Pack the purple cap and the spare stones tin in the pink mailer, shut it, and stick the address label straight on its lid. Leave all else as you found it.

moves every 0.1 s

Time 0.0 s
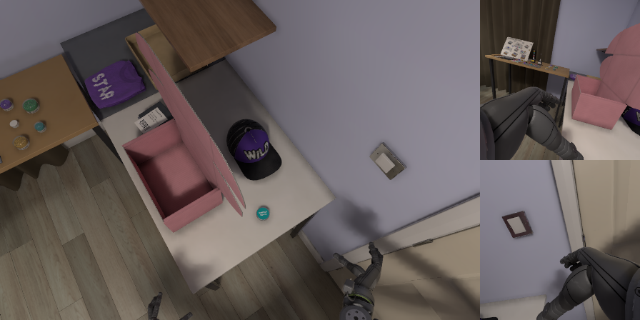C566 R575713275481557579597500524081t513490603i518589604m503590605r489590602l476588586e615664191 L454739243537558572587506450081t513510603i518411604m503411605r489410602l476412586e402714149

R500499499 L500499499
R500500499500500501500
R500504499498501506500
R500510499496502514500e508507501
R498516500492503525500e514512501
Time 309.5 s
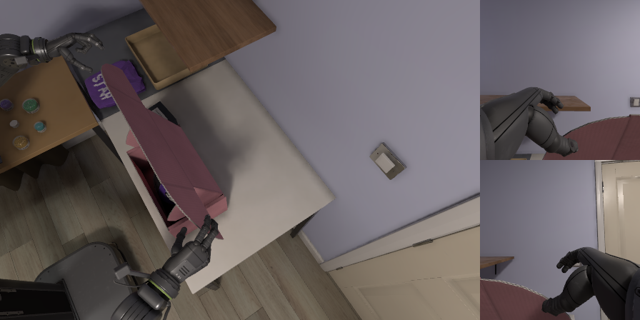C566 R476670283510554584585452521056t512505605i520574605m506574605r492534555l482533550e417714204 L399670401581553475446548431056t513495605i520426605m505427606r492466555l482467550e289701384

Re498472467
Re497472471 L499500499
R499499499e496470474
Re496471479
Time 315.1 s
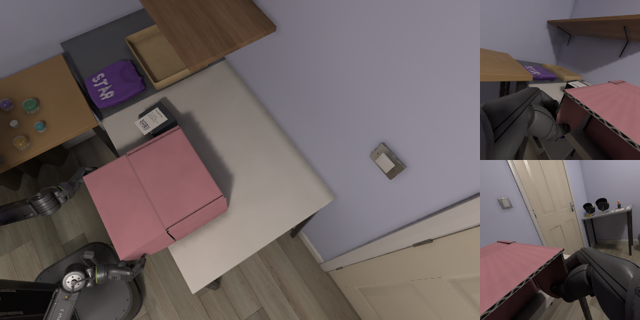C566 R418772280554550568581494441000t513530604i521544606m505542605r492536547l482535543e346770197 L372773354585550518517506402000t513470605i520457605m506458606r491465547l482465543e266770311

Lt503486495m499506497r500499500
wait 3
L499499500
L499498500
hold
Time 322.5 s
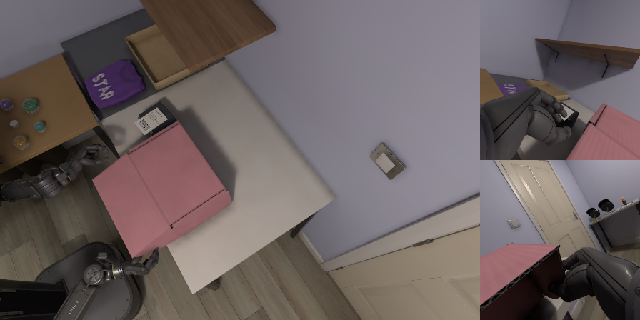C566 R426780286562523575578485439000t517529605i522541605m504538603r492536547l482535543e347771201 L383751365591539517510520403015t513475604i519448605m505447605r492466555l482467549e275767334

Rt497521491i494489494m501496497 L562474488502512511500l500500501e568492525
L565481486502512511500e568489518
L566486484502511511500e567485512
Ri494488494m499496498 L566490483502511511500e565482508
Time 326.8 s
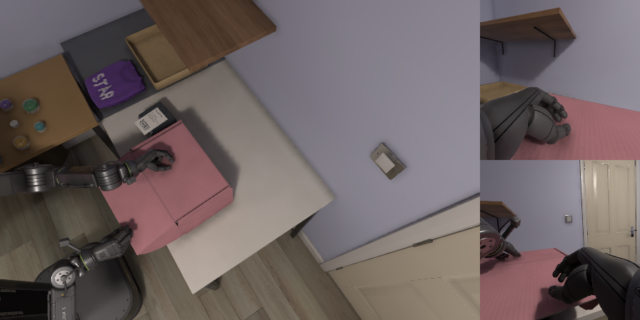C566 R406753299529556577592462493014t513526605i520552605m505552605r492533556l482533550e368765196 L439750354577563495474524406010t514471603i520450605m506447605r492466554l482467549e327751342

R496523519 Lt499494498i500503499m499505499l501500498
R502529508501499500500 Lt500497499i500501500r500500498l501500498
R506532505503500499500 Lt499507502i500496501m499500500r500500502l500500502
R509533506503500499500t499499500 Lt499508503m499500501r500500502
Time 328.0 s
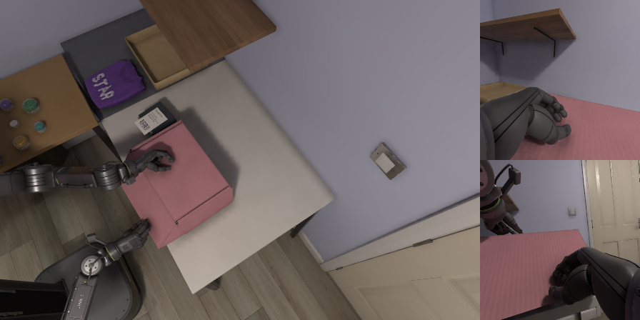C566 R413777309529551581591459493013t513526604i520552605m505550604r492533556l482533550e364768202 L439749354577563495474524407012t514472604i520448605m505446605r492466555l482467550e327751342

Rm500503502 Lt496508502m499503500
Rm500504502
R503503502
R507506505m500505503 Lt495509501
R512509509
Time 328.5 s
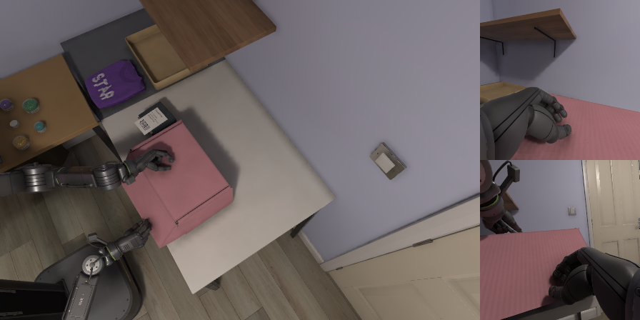C566 R414778310529551581591459493013t513526604i520552605m505550604r492533556l482533550e364768203 L439749354577563495474524406013t514473605i520448605m505447606r492466555l482467550e327751343

R515509512m500506503
R516508512 Lt494509501
R511505509500500501500m500508503
R507502506m500509503 Lt494510501
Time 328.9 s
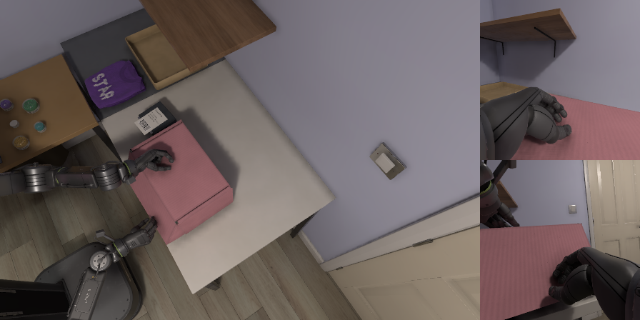C566 R418781313529552581591460493012t513526604i520552605m505549604r492533556l482533550e366768206 L439749354577563495474524406013t514473604i520448605m505447606r492466555l482467550e327751343

Rm500510504 Lt493510501m500502499
Rm501511504
Rm501512504
Rm501513504 Lt492511501
R503500503500500500500t500503500i500498500m501505503 Lm499503499
R509499507499500500500t500505500i500496500m501499502e510498507 Lt491511501
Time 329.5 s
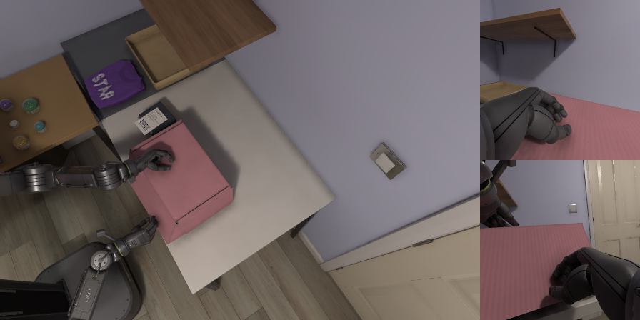C566 R419781313529552580591460493010t513527605i520551605m505548604r492533556l482533550e366768207 L439749354577563495474524406013t514473604i520448605m505447605r492466555l482467550e327751343

R516499512497500501500t500505500i500496500m501498502e517496512
R521499516496500501500t500505500i500496500m500498502 Lt490512501
R523498518496500502500t500505500i500498501m500499502
R521497516496500502500t500505500i501499501m500501502
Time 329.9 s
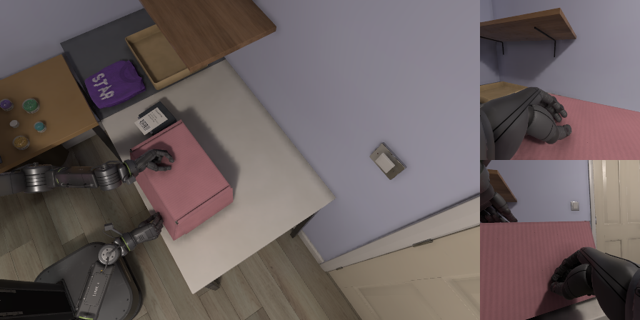C566 R425781317528555578592461495000t513532605i519543604m505539603r492533556l482533550e371767211 L439749354577563495474524406013t514473604i520448605m505447605r492466555l482467550e327751343

R518497514496500501500t500505500i501499502
R514497511t500505499i501502501m501503502r500500499 Lt489513500
R512498509498500500500t500508497i500501500m500502501r500500498l500500499
Rt500508497l500500498
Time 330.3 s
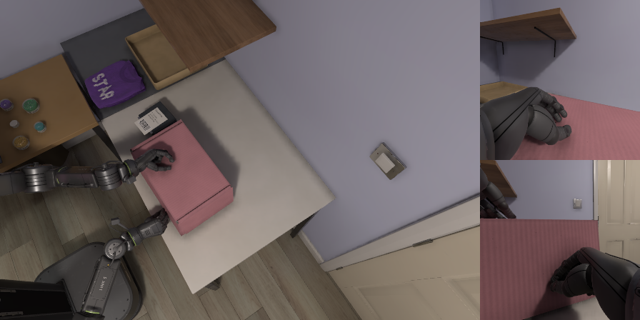C566 R430780321527559576592462496000t513533605i519540604m505537603r492533555l482533549e375766216 L439749354577563495474524406014t514473604i520448605m505447605r492466555l482467550e327751343

R505499504r500500498
Ri500501501r500500498l500500498 Lt488513500
Lt488513501m500504498
Rr500501498
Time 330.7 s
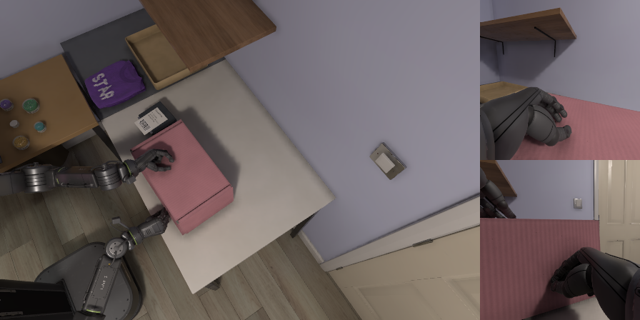C566 R430780321527559576592462496000t513533605i519540604m504537603r492533552l482533547e376765216 L439749354577563495474524406013t514474604i520448605m505448605r492466555l482467550e327751343

Rl500501499 Lt487512501
R503500503 L499506499t487513501
R505500504 L498507498m500501500
R506500505 Lt486514500
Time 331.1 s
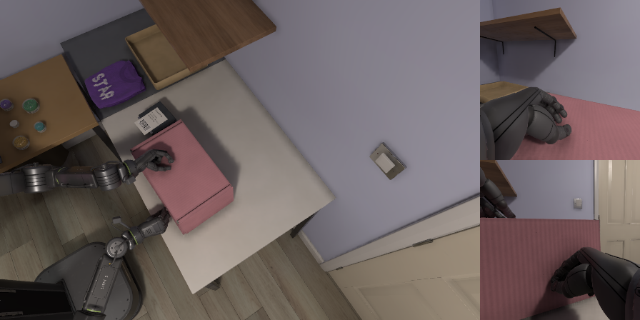C566 R431780321527559576592462496000t513533605i519540604m504537603r492534551l482534546e376765217 L438749354577563495474524406011t514472604i520448605m505449604r492466555l482467550e327751342

R505500504 L498507498m499500501
R504500503 L498507498t485515500m499500501
hold
Lm499500500
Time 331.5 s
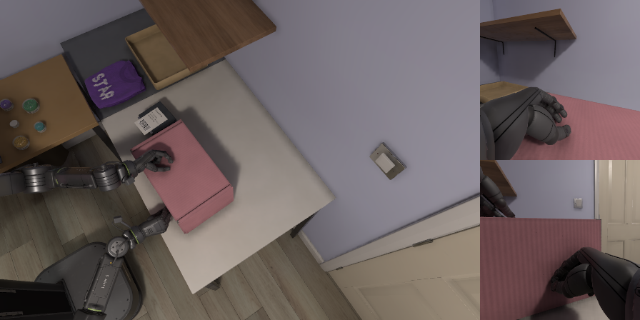C566 R432780322527559576592462496000t513533605i519540604m504537603r492534551l482534546e376765218 L438749354578563495474524406012t513473604i520448605m505447605r492466555l482467550e326751342

hold
Lt485515500m500501500
Lt485516500m500501500
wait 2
R499499500 L499502500t485523499i500493500m500493500
R496499496 L499495500t485530498i500489500m500487499
R491497491i501501500e500500488 L500485499t485531497
R487494484 L499476498t487529497m500494500
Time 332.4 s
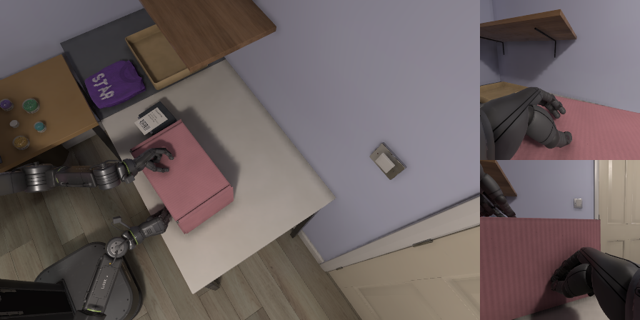C566 R430780321527559576592462496000t513534605i519542605m505540604r492534551l482534546e376766216 L438747354577564495474523406036t508487605i520438605m505437605r492466555l482467550e327751343

R485490477 L499467497t491520496m500499501
R486487474 L497462500502500500500t503499500e509486509
R490489481 L489471510505501501500t511484503m500501500
L478487523509502502500t512481503
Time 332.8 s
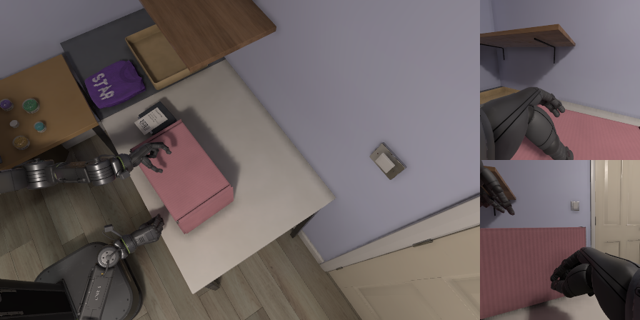C566 R426777313527559576592462496000t513535604i520543605m505540604r492534551l482534546e375765207 L437736354576564496474525407050t504499603i520437605m505436605r492466555l482467550e329747346

L467499536512504503500
Ri499498500 L460505544515504504500t504493500e456500534
L457507546516505505500
L456510546517505505500
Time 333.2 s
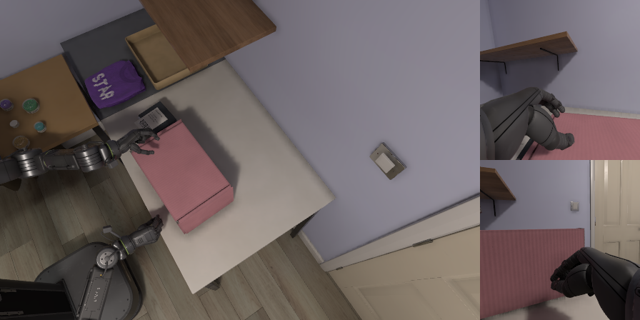C566 R426776313527559576592462496000t513535604i520543605m505540604r492534551l482534546e375765207 L425737369573568504468539414036t512485605i520437605m505437605r492466555l482467550e316747357

R499500499 L456513545518505506500
L457518543518504506500e446491524
L459526539518504506500e448492519
L461535535518505506500
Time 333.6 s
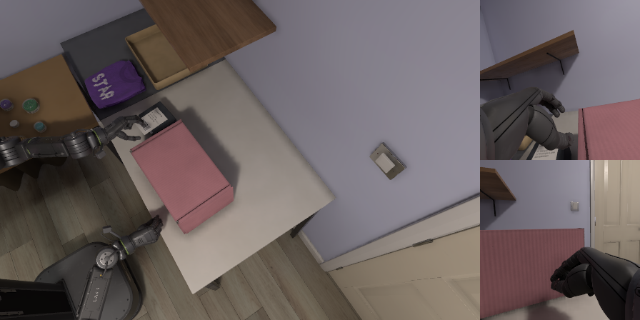C566 R426776313527559576592462496000t513535604i520542605m505540604r492534551l482534546e375765207 L410743385569571515461554426035t512485605i520437605m505437605r492466555l482467550e297745366

L465543530519506506500
L468548527519506506500
L472549523517506506500
L476547519515505506500
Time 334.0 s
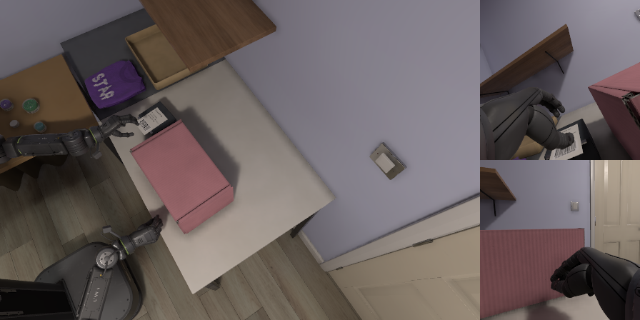C566 R425776313527559576592462496000t513535604i520542605m505540604r492534551l482534546e375765207 L399759396566571526452566443035t512485605i520437605m505437605r492466555l482467550e283745366

L482540515513504505500
L488532510510503504500
L493519506506502503500e498505495
Le500500499
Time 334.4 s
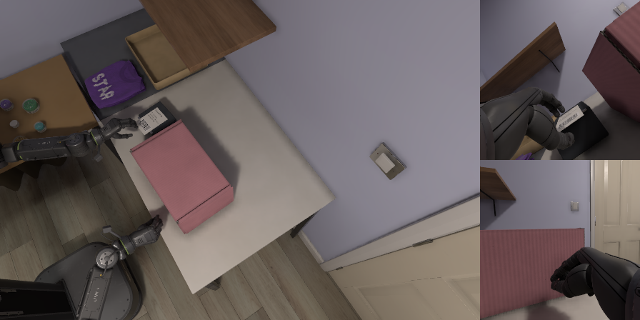C566 R426776313527559576592462496000t513535604i520542605m505540604r492534551l482534546e375765207 L394771400563570532446570454035t512485605i520437605m505437605r492466555l482467550e279749362

L499501500
hold
hold
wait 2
L504499503500500499500
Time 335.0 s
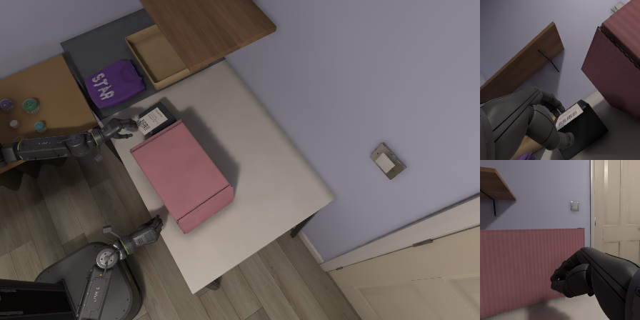C566 R425776313527559576592462496000t513535604i520542605m505540604r492534551l482534546e375765207 L394772401563571532445570454035t512485605i520437605m505437605r492466555l482467550e279749362

L508500507
L512500510
L513501511500500499500
L513500511
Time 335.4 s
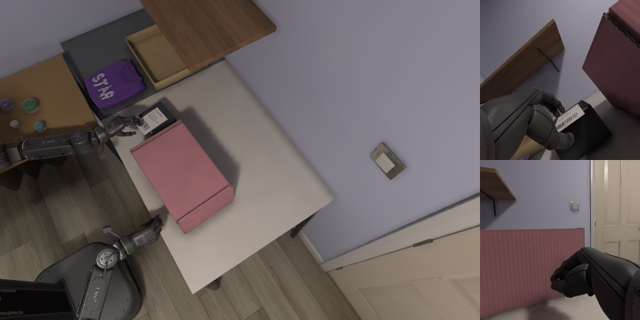C566 R426776313527559576592462496000t513535604i520542605m505540604r492534551l482534546e375765207 L397772404564570532446570454035t512485605i520437605m505437605r492466555l482467550e284749362

L512500509
L507499506
hold
L500499500
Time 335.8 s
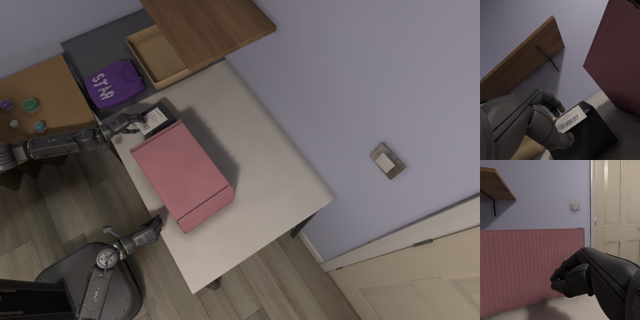C566 R426776313527559576592462496000t513535604i520542605m505540604r492534551l482534546e375765207 L401772407564570532446571454035t512485605i520437605m505437605r492466555l482467550e288750362

hold
hold
L500500499500501499500t500496500i500505500m500505500
L500500500
Lt500495500m500505500
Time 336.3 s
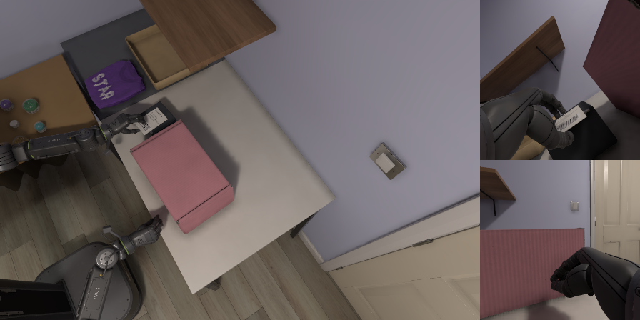C566 R426776313527559576592462496000t513535604i520542605m505540604r492534551l482534546e375765207 L401773407565569532446571455029t512482605i520440605m505440605r492466555l482467550e288750362

L499499500500500500500t500495500i500504500m500505500
Li500504500m500505500
Lt500495500i500504500m500505500
Lt500495500i500504500m500505500
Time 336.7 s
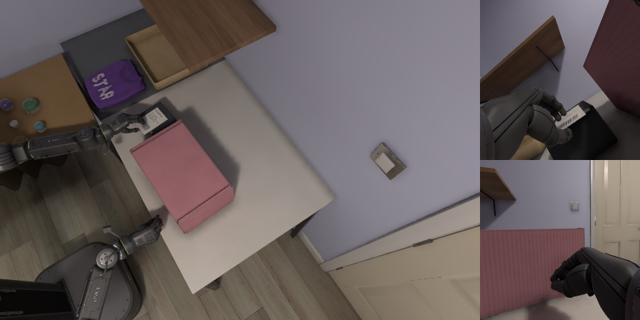C566 R426776313527559576592462496000t513535604i520542605m505540604r492534551l482534546e375765207 L401773407565569531446571454019t512477605i520445605m505446605r492466555l482467550e288750362

Lt500495500i500504500m500505500
Lt500495500i500505500m500505500
Lt500495500i500505500m500505500
Lt500495500i500505500m500505500
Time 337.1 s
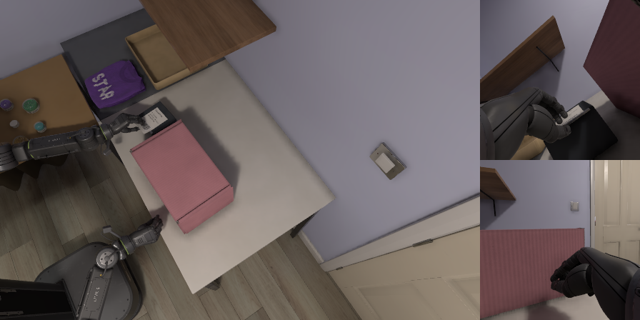C566 R426776313527559576592462496000t513535604i520542605m505540604r492534551l482534546e375765207 L401773407565569531446571454008t513471605i520450605m505452605r492466555l482467550e288750362

L500498499t500495500i500505500m500505500
L502494500t500495500i500505500m500505500
L503489502t500494500i500505500m500500499
L504485503t501495498i500501499m500503498
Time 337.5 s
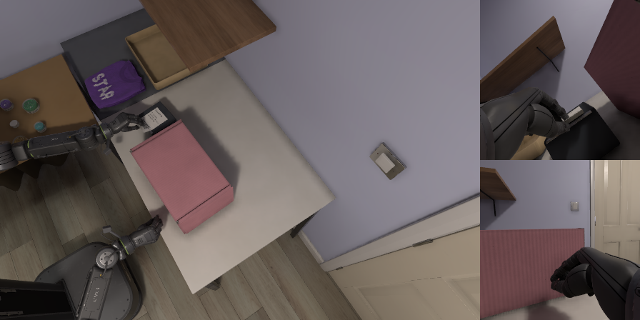C566 R425776313527559576592462496000t513535604i520542605m505540604r492534551l482534546e375765207 L401771407565569531446571454000t512467605i520456606m505455606r492466555l482467550e288749363

L505482503t501491496i499503498m500505497r500500498l500500499
L505481503t502486494i498506497m500507497l500500498
L504481503t501487494i498506497r500500497
L504482504t501487495i499507497m499507497l501500498
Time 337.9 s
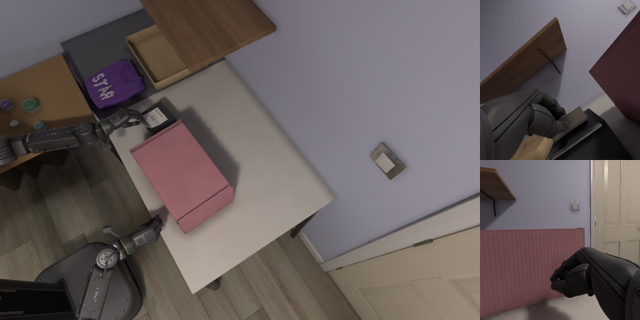C566 R425776313527559576592462496000t513535604i520542605m505540604r492534551l482534546e375765207 L403766409565569531446571454000t513465604i519456605m506456605r492466554l482467549e289745366

L505482504r500500498l501499498
L505482504r500500498e504485511
L504482503r500500498l500500498
L503481503
